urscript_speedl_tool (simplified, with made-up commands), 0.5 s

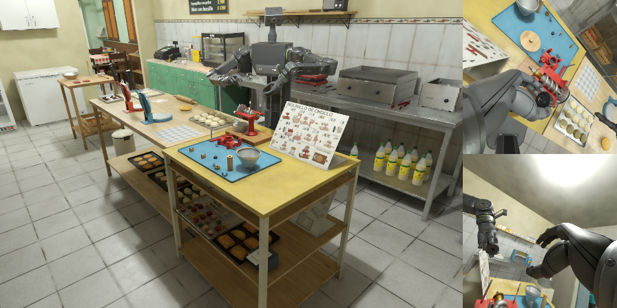R 49 423 1994, 58 42 -70, 1 -86 -51, 48, tips 12 9 104, 20 69 105, 5 70 105, -8 34 56, -18 33 50. L 205 451 1914, -72 38 58, 14 -74 65, 28, tips 13 -18 104, 20 -59 105, 5 -59 105, -8 -36 47, -18 -35 43. Base. Camera 765, -1 42 91, 100 3 0

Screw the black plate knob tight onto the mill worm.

right: speedl(in_tool([0.016, -0.023, 0.037, -0.09, 0.51, 0.48]), a=5)
right: rq_move(104)
right: set_thumb([0.000, 0.000, 0.000])
right: set_index([0.000, 0.000, 0.000])
right: set_middle([0.000, 0.000, 0.000])
right: set_ring([0.000, 0.000, 0.000])
right: set_little([0.000, 0.000, 0.000])
left: speedl(in_tool([0.008, 0.017, 0.079, -0.28, 0.51, -0.34]), a=5)
left: rq_move(213)
left: set_thumb([0.000, 0.000, 0.000])
left: set_index([0.000, 0.000, 0.000])
left: set_middle([0.000, 0.000, 0.000])
left: set_ring([0.000, 0.000, 0.000])
left: set_little([0.000, 0.000, 0.000])
set_base([0.000, 0.000, 0.000])
